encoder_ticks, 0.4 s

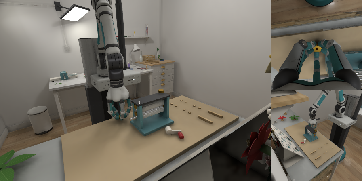R joints 13 15 127 0 36 -42, 462 -95 45, 2 -1 -100, 88 47 1, 21, tips 0 -16 147, 17 -4 147, 12 16 147, -12 15 147, -16 -6 146. Torso joints 656. Base. Camera 1000 -302 373, -82 46 -34, 50 86 -6
2200,2220,3496,2047,2463,1575,21,0,-16,147,17,-4,147,12,16,147,-12,15,147,-16,-6,146,656,0,0,2048

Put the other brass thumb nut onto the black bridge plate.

2195,2046,3617,2040,2313,1306,6,0,-1,139,-3,0,135,0,-1,136,2,-2,135,1,1,136,656,0,0,2048
